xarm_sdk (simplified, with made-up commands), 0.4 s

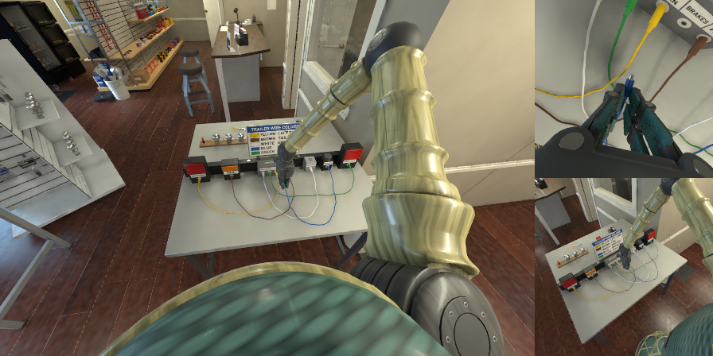R 675 -396 83, 0 0 -100, -8 -100 0, 11. Base. Camera 122 -36 843, 61 -29 -74, -43 -90 0
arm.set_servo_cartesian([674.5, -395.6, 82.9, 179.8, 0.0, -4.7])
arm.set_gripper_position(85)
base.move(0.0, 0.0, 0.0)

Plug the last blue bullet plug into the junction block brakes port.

arm.set_servo_cartesian([715.9, -442.5, 74.4, 180.0, -0.2, -17.5])
arm.set_gripper_position(0)
